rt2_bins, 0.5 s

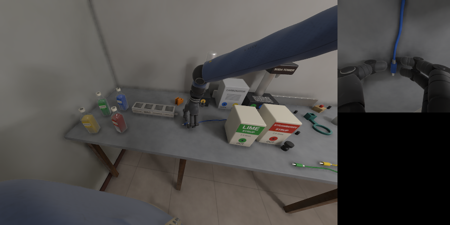R 641 258 14, -10 7 -99, -62 -79 0, 30, tips 0 -27 159, 15 25 160, -15 25 160. Base. Head 35 40. Camera 126 49 567, 62 44 -65, 58 -81 0

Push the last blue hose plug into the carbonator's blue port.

0 128 128 121 128 128 128 205 128 128 128 128 128 128 128 128 128 128 128 128 128 128
